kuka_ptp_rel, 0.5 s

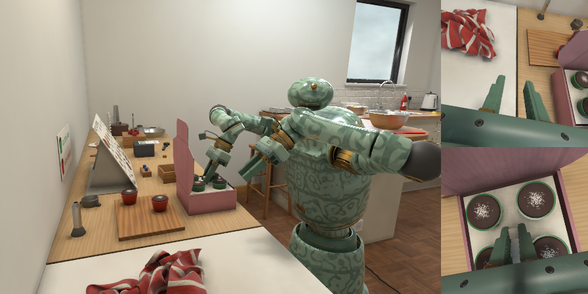R joints 127 13 -95 99 -135 101 55, 602 3 94, 47 0 -88, 1 -100 0, 13. L joints 147 70 -102 131 -130 83 34, 574 269 195, 73 -10 -67, -13 -99 0, 30. Torso joints 115. Base. Camera 908 947 448, -35 -91 -23, -94 35 3

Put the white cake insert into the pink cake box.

R: PTP_REL {A1 -4.50, A2 -0.07, A3 -2.58, A4 1.30, A5 -3.92, A6 -2.88, A7 3.87}
R: GRIP(10.0)
